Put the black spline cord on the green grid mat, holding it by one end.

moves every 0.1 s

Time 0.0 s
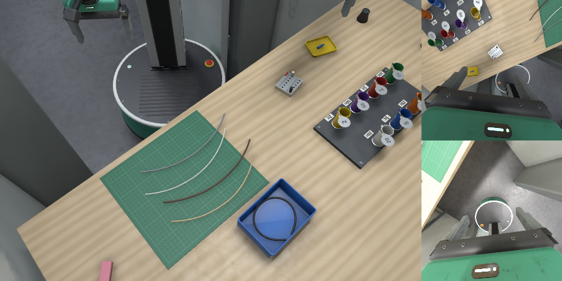C562 R429659405499600500400499494110e346613444 L555642407499600501400499494110e588584495

R499499501 L499499501
hold
R499501501 L499498501
R499502501
R499503501e501504499 Le500504498
R499504501e501507499
R499506501e501508499 Le500507498
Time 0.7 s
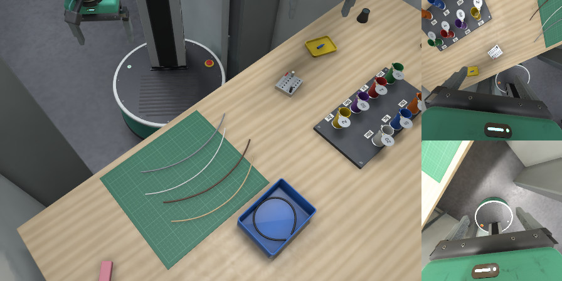C562 R429661405499600500400499494110e346615444 L555642408499600501400499494110e588585495

R499507501e501507499 Le500507498
R499508502e501509499 Le500508498
R499509502e501510499 Le500509497
R499511501e501512499 Le500509497
R499512500e501513499 Le500510497
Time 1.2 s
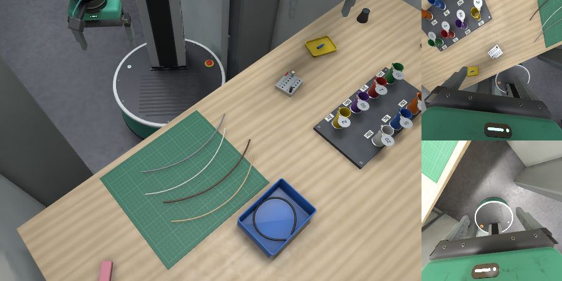C562 R429666405499600500400499494110e346620444 L555641407499600501400499494110e589588495

R499513501e501514499 Le500511497
R499514501e501515499 Le500512497
R499515501e500516499 Le501513496
R499516501e501517499 L498498502e501513496
R499517501e501518500 Le500514496
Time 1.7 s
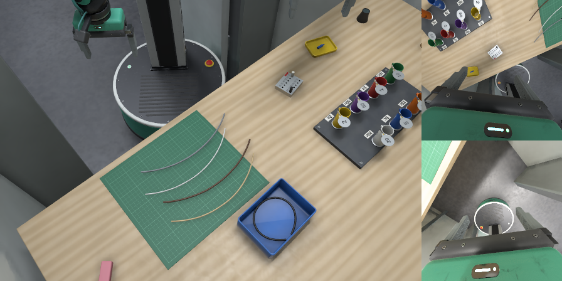C562 R429674405499600500400499494110e346628444 L555641408499600501400499495110e590594494

R499518501e501519500 Le500515495
R499519501e500520499 Le500516495
R499520501e500520499 Le500517495
R499520501e501520499 Le500517494
R499521501e501521500 Le500517494
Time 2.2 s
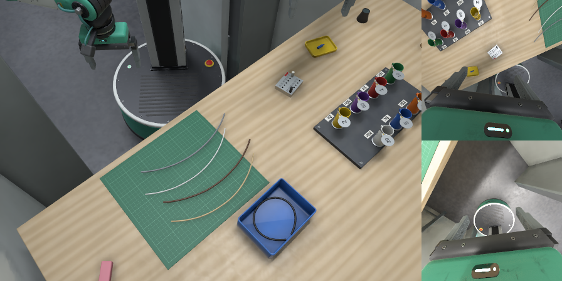C562 R429683405499600500400499494110e346638444 L555641408499600501400499494110e591601493

R499522501e501522500 Le500517494
R499522501e501522500 Le499518493
R499523501e501522500 Le499518493
R499523501e501522500 Le499518493
R499523501e501522500 Le499518492
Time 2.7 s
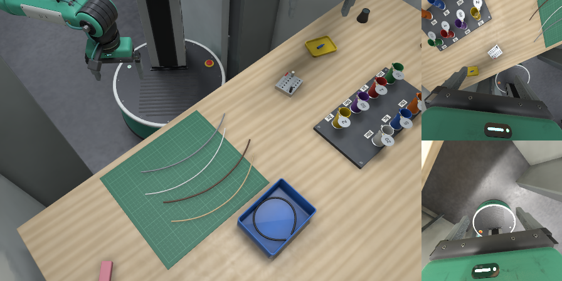C562 R429697405499600500400499494110e346650445 L555641408499600501400499495110e591610491

R499522501e501522500 Le499518492
R499522501e501522500 Le498518492
R499520501e501521499 Le498518491
R499520501e501521499 Le498519491
R499520501e501521499 Le498517491
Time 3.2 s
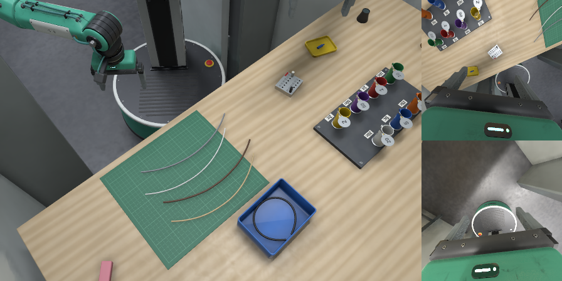C562 R429708405499600500400499494110e346661445 L555641408500600501400500495110e591619487

R499521501e501521499 Le500513492
R499521501e501521499 L499499501e501508493
R499520501e501521499 Le502506494
R499520501e501521499 Le503504495
R499520501e501522499 Le503503496
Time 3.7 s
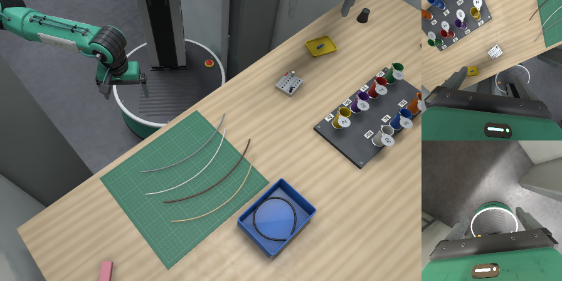C562 R429719405499600500400499494110e346672445 L555641408500600501400500495110e592623485

R499521501e501522499 L499499501e503502496
R500522501e501522500 Le502502496
R500521500e501521500 Le502502497
R499520501e501521499 Le501503497
R499519501e500521499 L499500501e501504497
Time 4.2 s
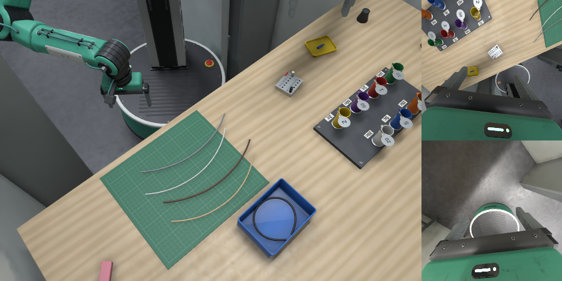C562 R429731405499600500400499494110e346683445 L555641408500600501400500495110e594623484

R499519501e501521499 Le501504497
R499519500e501521499 L499499501500499501500e500503497
R499518501e501521499 Le500504497
R499517501e501521499 Le499504497
R500516501e501519498 L499500501e499504497
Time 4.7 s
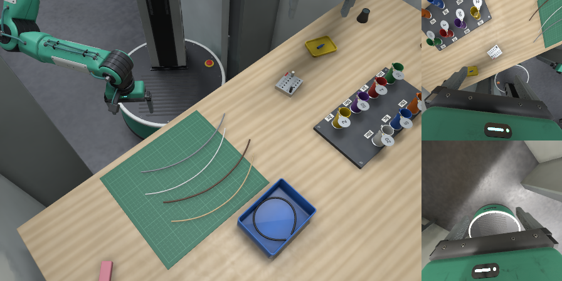C562 R429740405499600500400499494110e346695444 L555641407499600501400499494110e594625483

R499516501e501517499 Le499503497
R499515501e501515499 Le499502498
R499513500e501514500 Le499501498
R499512500e501513499 Le499501498
R499511501e501512499 Le499501498
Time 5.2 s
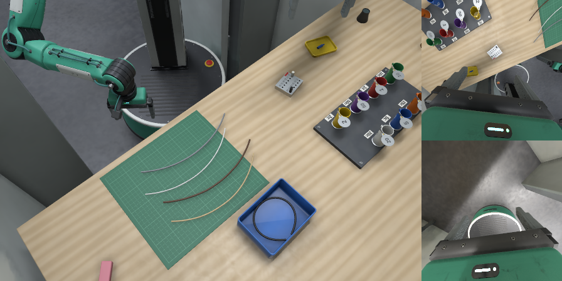C562 R429748405499600500400499494110e346702444 L555641407499600501400499494110e594626483

R499510501e501510499 Le499501498
R500509501e501509500 Le499501499
R500508501e501508500 L498500502e499501499
R499506501e501507500
R499505500e500505500
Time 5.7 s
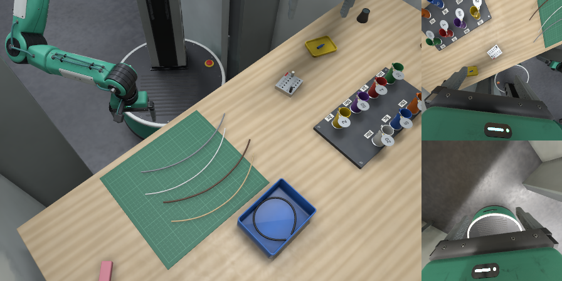C562 R429753405499600500400499494110e346707444 L555642408499600501400499494110e594627483

R499504500e501504499
Le499498499
hold
hold
R499500501 L499499501
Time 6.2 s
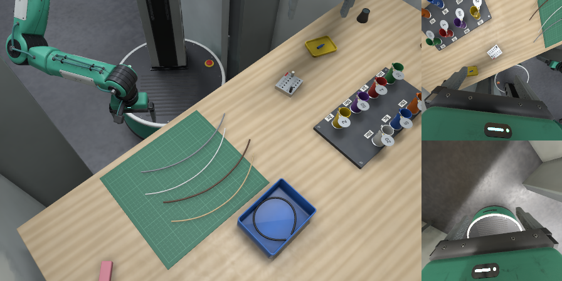C562 R429754405499600500400499494110e346708444 L555642408499600501400500494110e594626483

hold
hold
L497502493499501500460
L496505483497501499460
L494510469495501499460
L493514459493502499460
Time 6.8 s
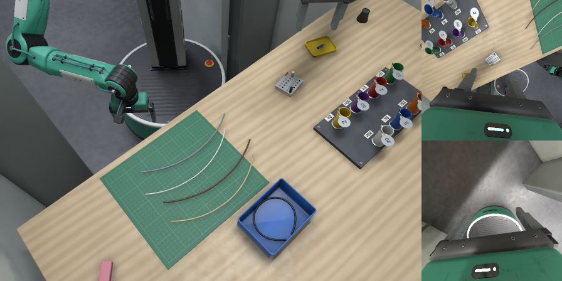C562 R429754405499600500400499494110e346708444 L554644401500600497400500495068e592627479

L492517452492503499460
L492517448492503498469
L491517446491502498500e484501471
L490518446491502499500
L491517447491503499500
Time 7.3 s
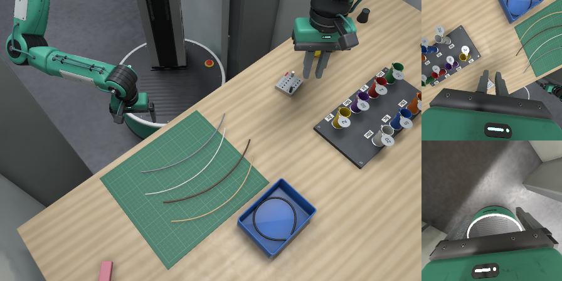C562 R429754405499600500400499494110e346708444 L550654371501598483400501500016e585628465

L491518446491503499500
L491518446490502499500
L491518446490502499500e477507471
L491517446490503499500e475506471
L491517446490503499500e472507470
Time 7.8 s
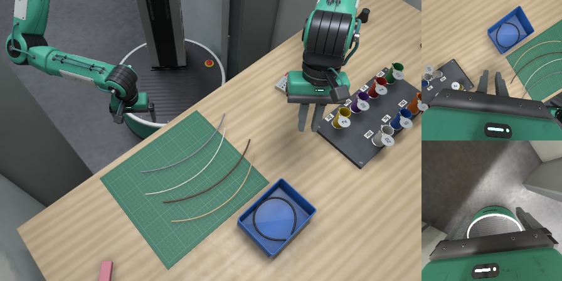C562 R429754405499600500400499494110e346708444 L546663345501595469400503504016e574631449

L491518447491503499500e469508470
L491519447491502499500
L491522448490502499500
L491527452490502500500
L493529459491502500500
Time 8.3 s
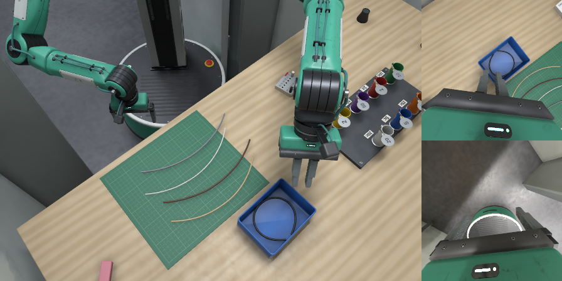C562 R429754405499600500400499494110e346708444 L542677315500589454400504509016e558637435

L494529467493502499500
L496525478
L497518487
L499510495498500500500
R500499501 L499504499
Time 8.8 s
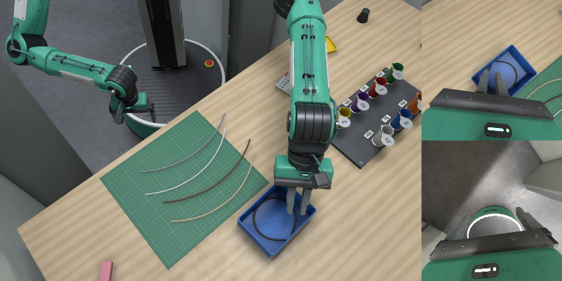C562 R429754405499600500400499494110e346708444 L541687306500586450401505510016e547643428

hold
hold
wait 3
L499498503
L499497504
hold
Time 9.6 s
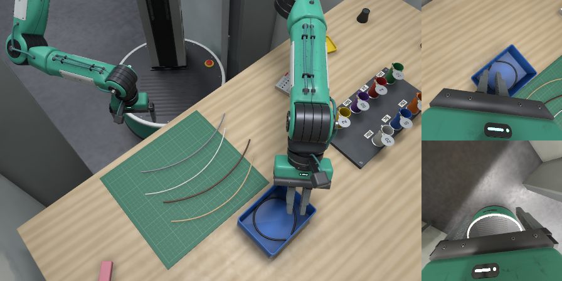C562 R429754405499600500400499494110e346708444 L541687307500586450401505510016e547643428

L499498502
hold
L499499501
L501503502500499500500
L503509502
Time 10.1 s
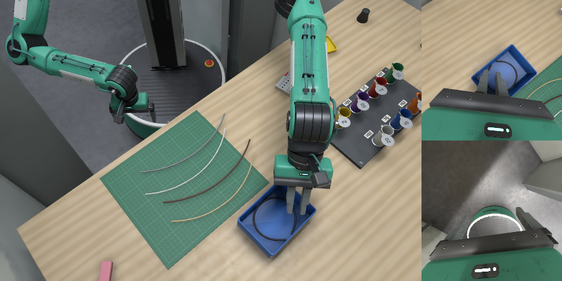C562 R429754405499600500400499494110e346708444 L541687307500586450401505510016e547643428

L504516503501498500500
L504520502501497500500
L502520501
L500518501
L500514501
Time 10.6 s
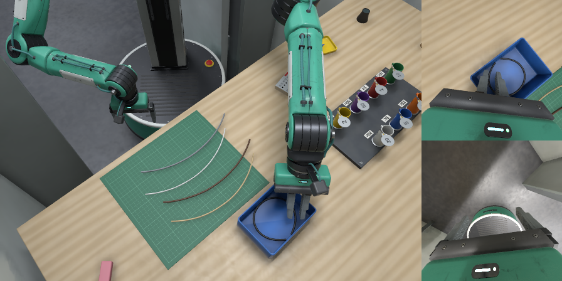C562 R429754405499600500400499494110e346708444 L543698307501587451400505506016e546648428

L501510500
L501506501
L500503502
L500500502
hold
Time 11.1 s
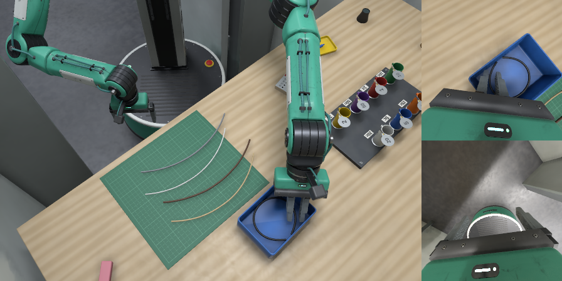C562 R429754405499600500400499494110e346708444 L543702306501587451400505506016e545650428

hold
L499499502
L499501502
L499503502
L499504502e495500498
L499504502
